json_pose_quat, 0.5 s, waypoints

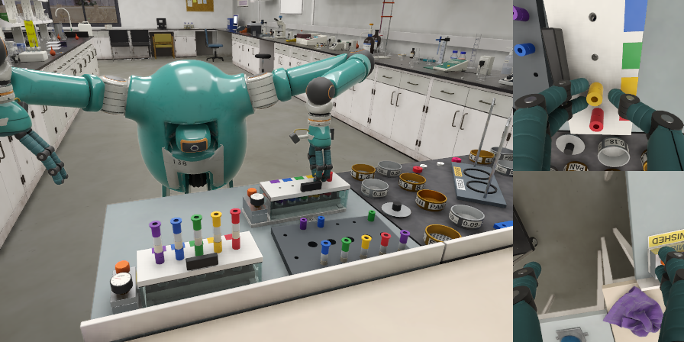R 553 -316 237, 1 0 -100, 0 100 0, 126, tips 0 -75 146, 12 74 147, -12 74 147. L 359 351 109, 6 3 -100, -100 -7 -6, 21, tips 0 20 145, 12 -19 147, -12 -19 146. Camera 1217 45 527, -90 14 -41, 15 99 1
{"right": {"position": [0.553, -0.316, 0.237], "rotation": [0.004, -0.001, 1.000, 0.001], "gripper": 0.126, "thumb": [0.000, -0.075, 0.146], "index": [0.012, 0.074, 0.147], "middle": [-0.012, 0.074, 0.147]}, "left": {"position": [0.359, 0.351, 0.109], "rotation": [0.031, -0.731, 0.681, -0.012], "gripper": 0.021, "thumb": [0.000, 0.020, 0.145], "index": [0.012, -0.019, 0.147], "middle": [-0.012, -0.019, 0.146]}}

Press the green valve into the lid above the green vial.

{"right": {"rotation": [0.000, 0.000, 1.000, 0.000]}, "left": {"position": [0.359, 0.352, 0.124], "rotation": [0.026, -0.731, 0.681, -0.012], "gripper": 0.020, "thumb": [0.000, 0.019, 0.146], "index": [0.012, -0.018, 0.147], "middle": [-0.012, -0.018, 0.147]}}
